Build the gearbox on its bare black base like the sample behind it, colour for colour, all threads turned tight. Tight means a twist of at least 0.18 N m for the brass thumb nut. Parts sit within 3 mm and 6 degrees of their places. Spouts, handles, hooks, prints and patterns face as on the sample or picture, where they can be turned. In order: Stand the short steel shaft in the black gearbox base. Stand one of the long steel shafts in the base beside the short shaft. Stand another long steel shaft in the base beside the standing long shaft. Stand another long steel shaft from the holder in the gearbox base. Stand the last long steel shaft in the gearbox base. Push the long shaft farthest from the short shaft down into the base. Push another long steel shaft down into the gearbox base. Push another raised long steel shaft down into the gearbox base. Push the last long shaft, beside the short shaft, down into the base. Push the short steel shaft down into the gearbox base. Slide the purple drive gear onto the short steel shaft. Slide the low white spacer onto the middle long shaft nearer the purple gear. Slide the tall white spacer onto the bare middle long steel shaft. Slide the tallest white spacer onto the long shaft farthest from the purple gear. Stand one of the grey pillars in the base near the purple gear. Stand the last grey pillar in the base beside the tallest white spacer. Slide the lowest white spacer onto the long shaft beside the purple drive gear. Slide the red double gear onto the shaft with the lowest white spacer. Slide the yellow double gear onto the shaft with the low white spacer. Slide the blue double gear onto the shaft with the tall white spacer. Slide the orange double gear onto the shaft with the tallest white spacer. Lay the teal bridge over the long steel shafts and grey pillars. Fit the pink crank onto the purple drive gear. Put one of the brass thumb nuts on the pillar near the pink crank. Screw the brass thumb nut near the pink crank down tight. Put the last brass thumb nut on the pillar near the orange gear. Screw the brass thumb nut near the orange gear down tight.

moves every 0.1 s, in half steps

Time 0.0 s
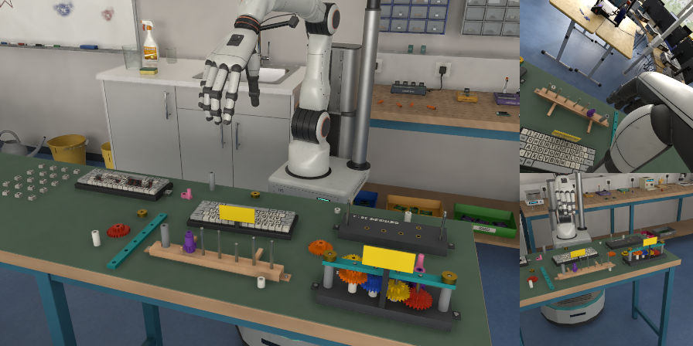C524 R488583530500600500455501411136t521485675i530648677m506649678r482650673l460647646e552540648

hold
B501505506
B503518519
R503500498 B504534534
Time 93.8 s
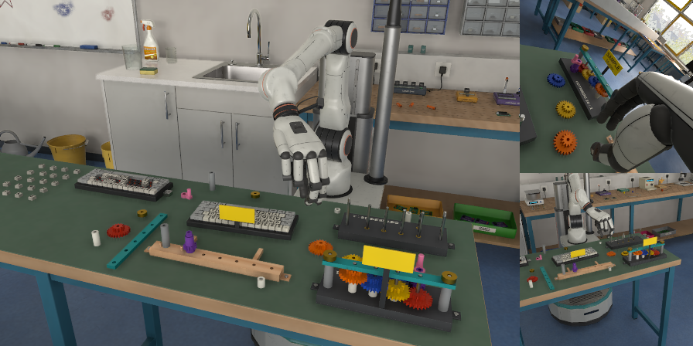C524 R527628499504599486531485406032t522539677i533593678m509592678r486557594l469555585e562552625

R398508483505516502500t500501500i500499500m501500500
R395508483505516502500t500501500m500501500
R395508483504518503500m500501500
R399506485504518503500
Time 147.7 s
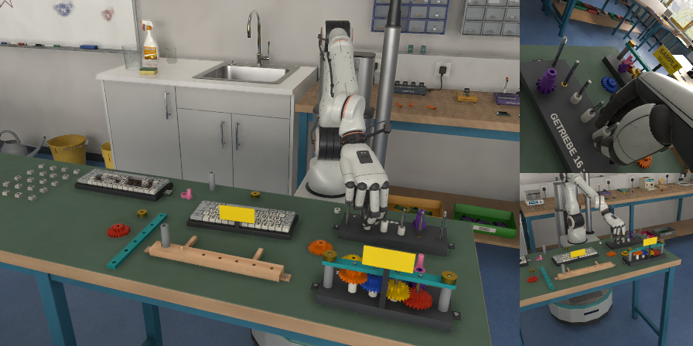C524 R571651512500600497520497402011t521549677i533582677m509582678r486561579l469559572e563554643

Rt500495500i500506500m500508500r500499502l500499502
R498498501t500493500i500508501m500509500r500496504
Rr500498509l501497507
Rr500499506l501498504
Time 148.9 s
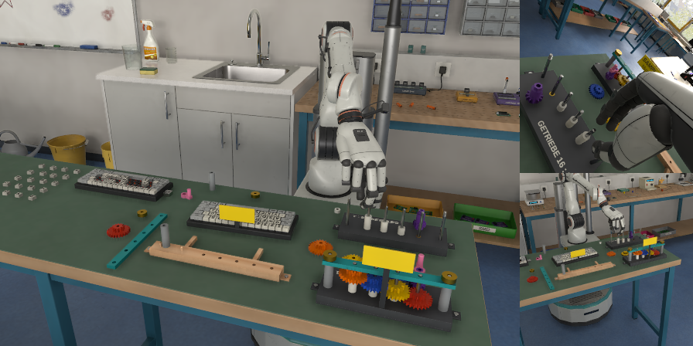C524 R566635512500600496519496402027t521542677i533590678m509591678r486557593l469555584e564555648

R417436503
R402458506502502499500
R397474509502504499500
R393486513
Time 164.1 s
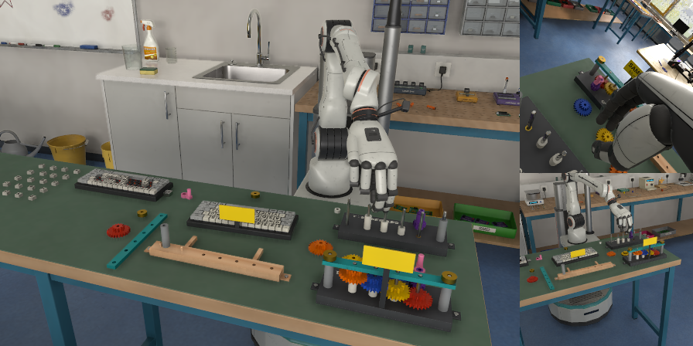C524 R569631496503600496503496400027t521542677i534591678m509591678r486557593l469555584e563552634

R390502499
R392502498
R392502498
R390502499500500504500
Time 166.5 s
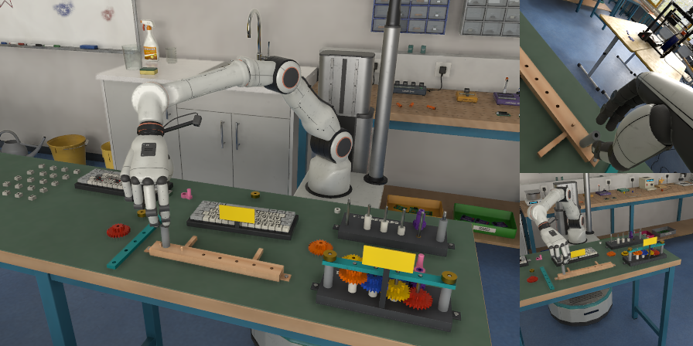C524 R440640493502600496506496400027t521542677i534591678m509591678r486557593l469555584e515574591

hold
hold
hold
hold
hold
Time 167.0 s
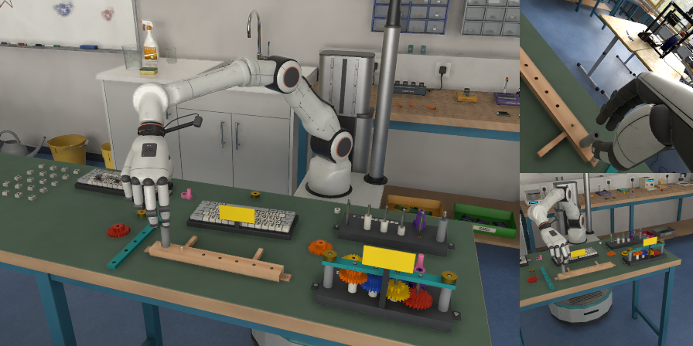C524 R440640493501600496506496400027t521542677i534591678m509591678r486557593l469555584e516573591

R504496500
hold
hold
R504498503
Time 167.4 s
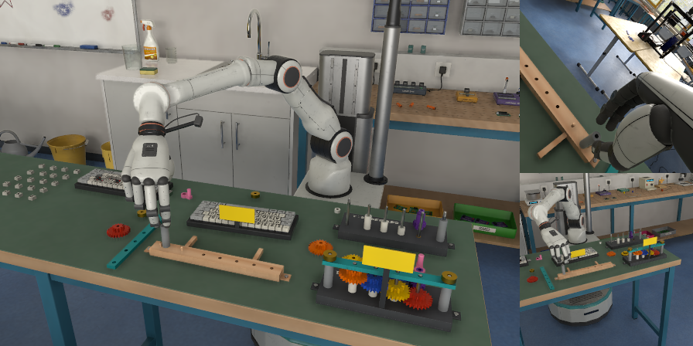C524 R441639493501600496506496400027t521542677i534591678m509591678r486557593l469555584e516573591

hold
R503506501
R503526501
R504540503
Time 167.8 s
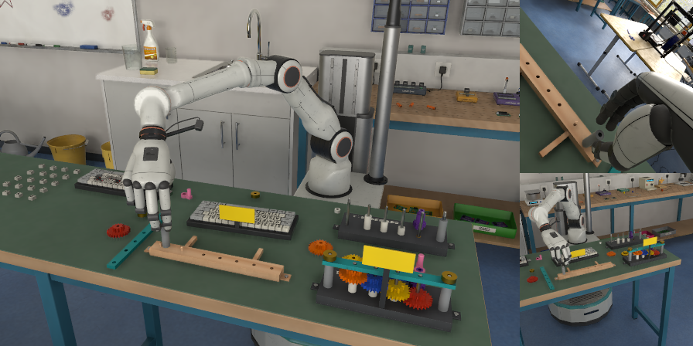C524 R441644493501600496506496400027t521542677i534591678m509591678r486557593l469555584e516573591

R504538503
R502526504
R501510502
R501502502
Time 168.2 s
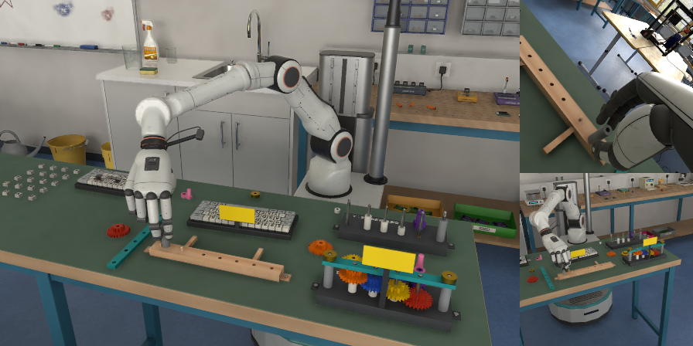C524 R441648493501600496506496400027t521542677i534591678m509591678r486557593l469555584e516573591

hold
hold
Rt500505500i500495500m500496500
Ri500494500m500495500
Rt500505500i500494500m500495500
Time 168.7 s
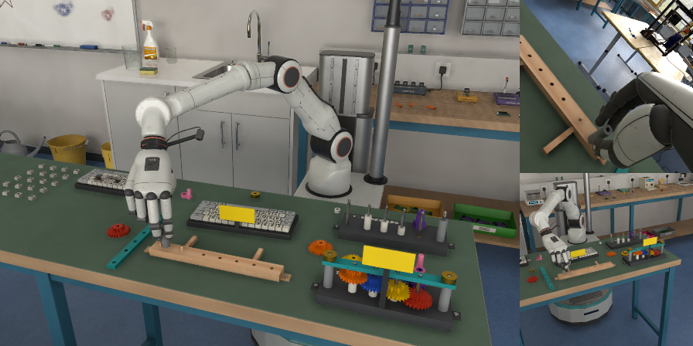C524 R441649493501600496506496400019t521546677i534586678m509586678r486557593l469555584e516573591

Rt500505500i500494500m500495500
Rt500504500i500494500m500495500
Rt500505500i500493500m500495500
Rt500500499i500498499m500495500
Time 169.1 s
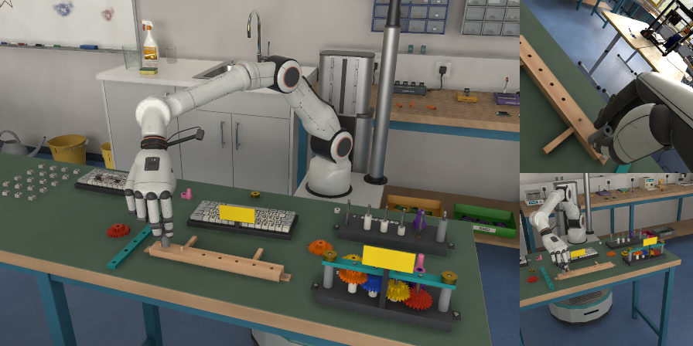C524 R441648493501600496506496400010t521549677i534580679m509581678r486557593l469555584e516573591

Rt500505499i499497499m499499499l501500500
Rt501510497i499496498m499498498r500500497l501501497
Rt501512497m499498498r500500496l501501496
R503494501i499495498m500496498r500500496
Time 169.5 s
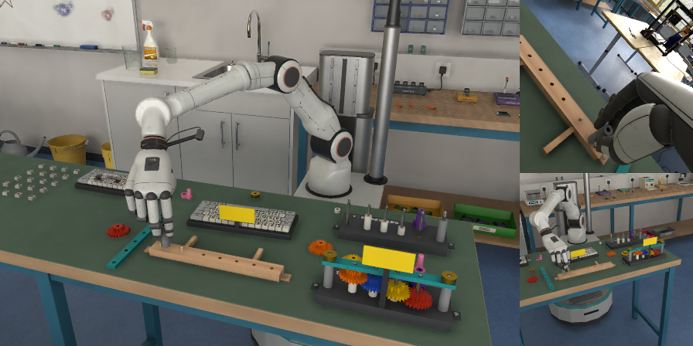C524 R441649493501600496506496400008t521551676i534580678m508581678r486558590l470556581e516573591

R505472502t501510497i498494498m500495498r500500496l501501496
R513446505500498500500r500500496
R543436510500496500500t501511497r500501496l500501497
R574444515501494502500i499493498m500495498r500501496l500501497
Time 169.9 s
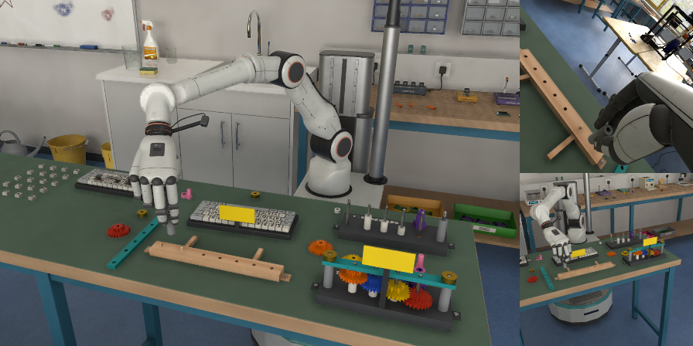C524 R447638494501600496508496400008t521551676i534580678m509581678r486558585l470558577e519570593

R598456518502492499500r499501496l500501497
R606468521502492499500r499501496l500501497
R609476522502492499500
R610478524502492499500r500502498l500501498
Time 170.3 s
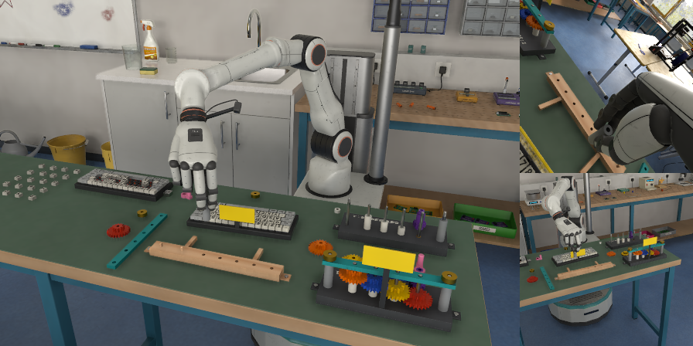C524 R467632498500600496512496401008t521551677i534579678m509581678r486559581l469559574e535560601

R610478524501490497500
R609478522501490497500
R609478522501492497500r499501499
R609478522501492497500
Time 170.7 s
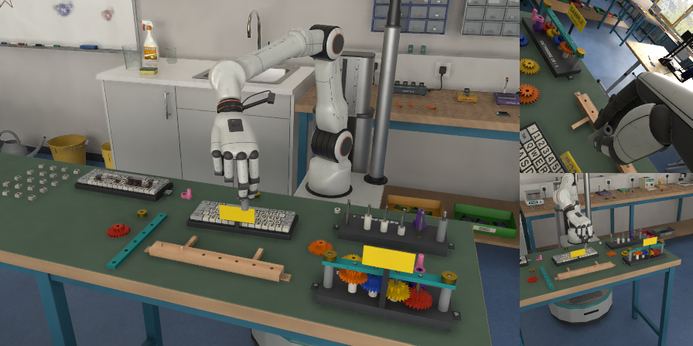C524 R494627503500600496519496402008t521551677i534579678m509581678r486561580l469560572e550554612

R609476522501490497500
R609476522501490497500
R609478522501492497500
R607478523501492497500
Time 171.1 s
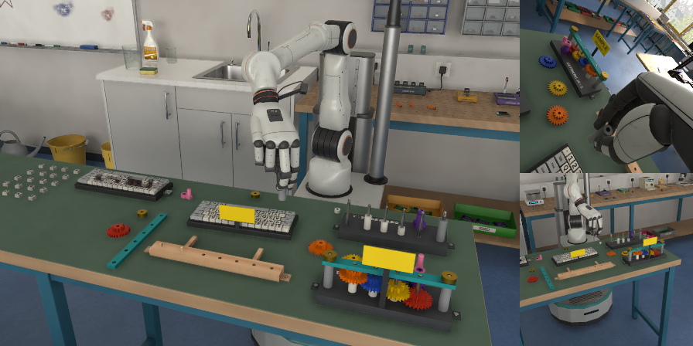C524 R517622508501600496526496403008t521551677i534579678m509581678r485561580l469560572e562552624

R607478523501490497500
R606478521501490497500
R606478521501492497500
R606480521501492497500
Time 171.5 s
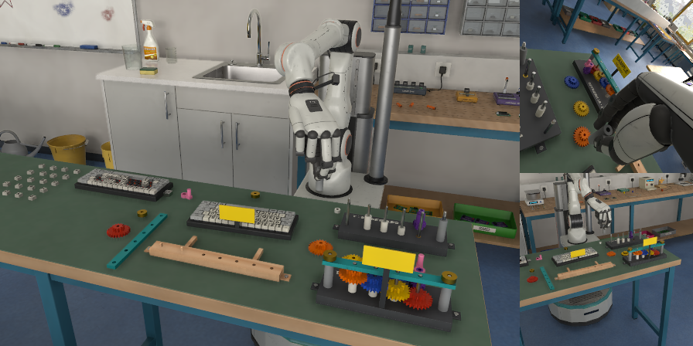C524 R541617512501600496532496405008t521551677i534579678m509581678r485561580l469560572e569553637

R602488521501492497500
R591500517501492497500
R563518514501494497500
R535530507
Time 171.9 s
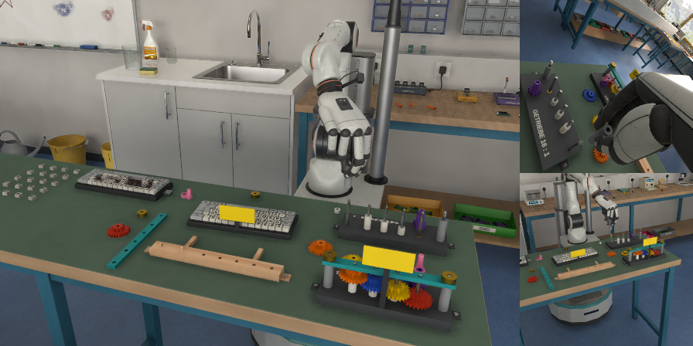C524 R558619516501600497536497407008t521551677i534579678m509581678r485561580l469560572e569555647

R515524504501498497500
hold
hold
hold
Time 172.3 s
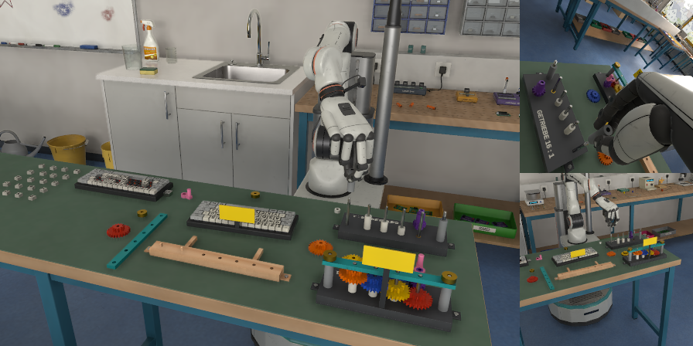C524 R559621516502600497537497407008t521551677i534579678m509581678r485561580l469560572e569555647

hold
hold
R496500500
hold
R497500499
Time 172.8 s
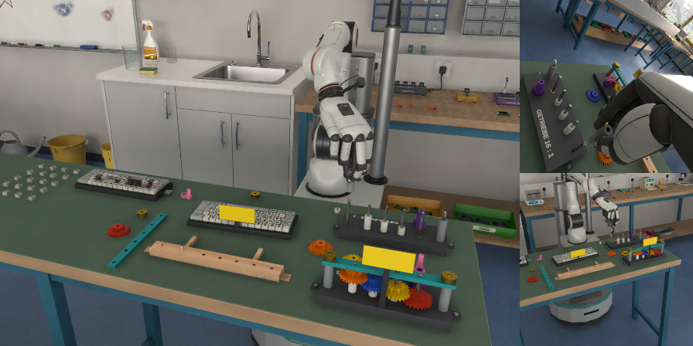C524 R559621516502600497537496407008t521551677i534579678m509581678r485561580l469560572e569555647

hold
hold
R499516503
R500530504497500499500
R500524504
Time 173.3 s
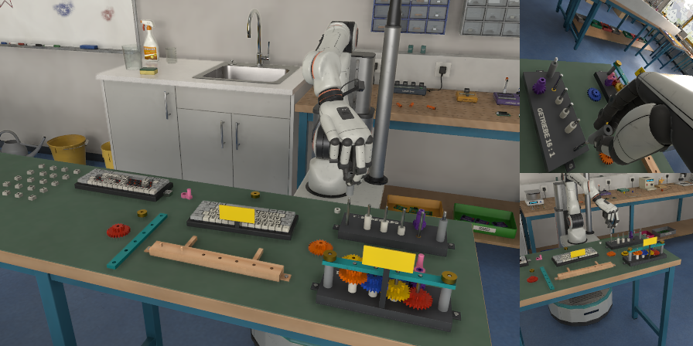C524 R559625516502600496537496407008t521551677i534579678m509581678r485561580l469560572e569555647

hold
hold
hold
R500506500500502500500
R499514498
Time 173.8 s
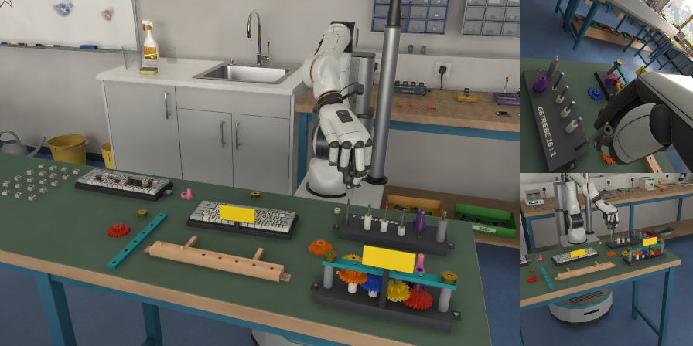C524 R559626516502600496536495407008t521551677i534579678m509581678r485561580l469560572e569555647

R498510501
R498502501
hold
hold
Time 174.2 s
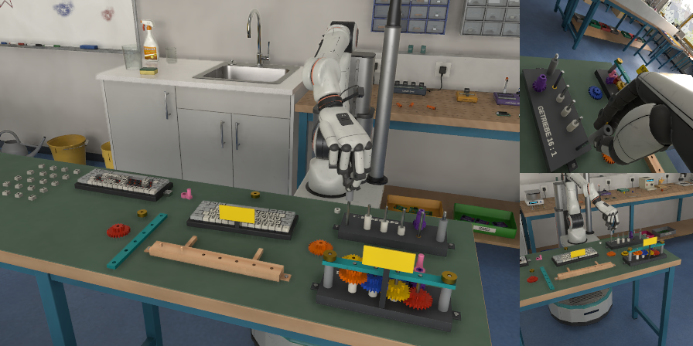C524 R559628516502600496536495407008t521551677i534579678m509581678r485561580l469560572e569555647

R498522501
R498544501
R499554503
R498552501
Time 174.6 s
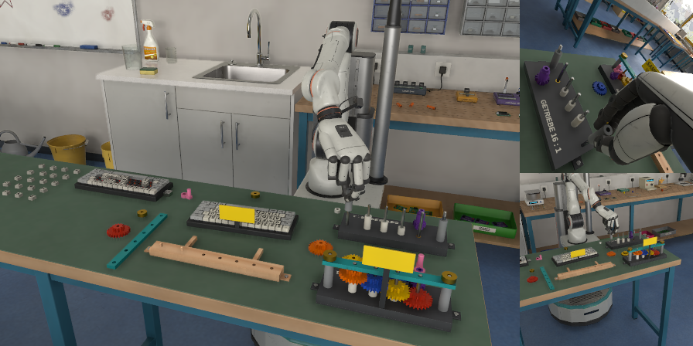C524 R558637516502600496536496407008t521551677i534579678m509581678r485561580l469560572e569555646

R500550500500500500500
R500546500
R499538503
R498526501
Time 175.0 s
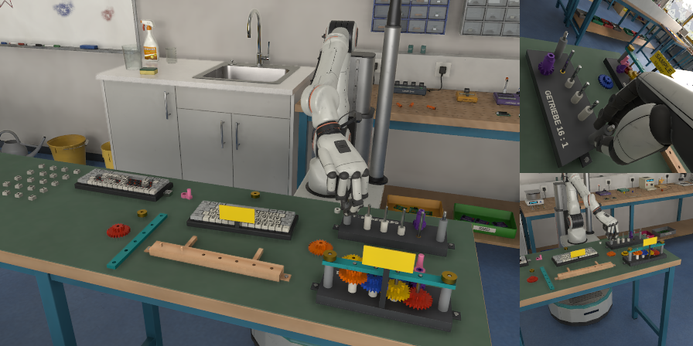C524 R559646516502600496536496407008t521551677i534579678m509581678r485561580l469560572e568554643

R498512501
R498504501
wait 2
Rt500506498i499496499m500498499
Rt500501500i500499500m500499500
Rt500499500i500501500m500501500
Rt500498500i500502500m500502500
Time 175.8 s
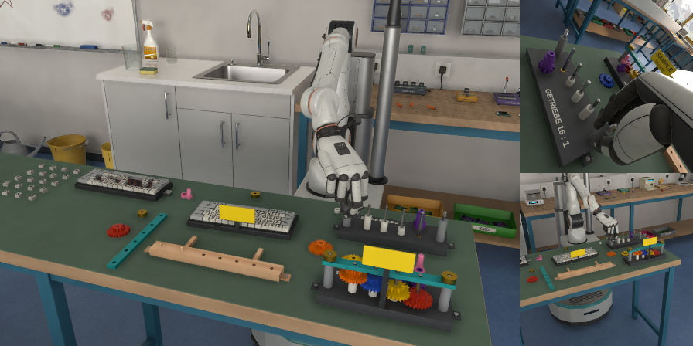C524 R558647516502600496536496407010t521550677i535580679m509582678r485561580l469560572e568554643

Rt500498500i500502500m500503500
Rt500497500i500503500m500503500
Rt500495500i499509499m500506500r500499502l501497503
Ri499507499m500504500r500497509l500498504
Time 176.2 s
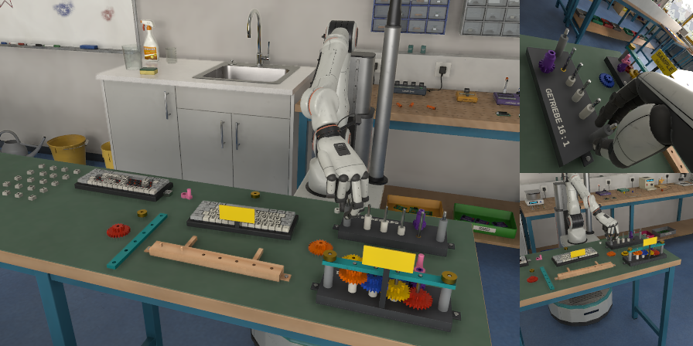C524 R558647516502600496536496407021t521545677i534587678m509587678r485560581l469558574e568554643

Rr500499507l501497508
Rr500499503l501499505
R500488500r500500503
R501468502l501500502
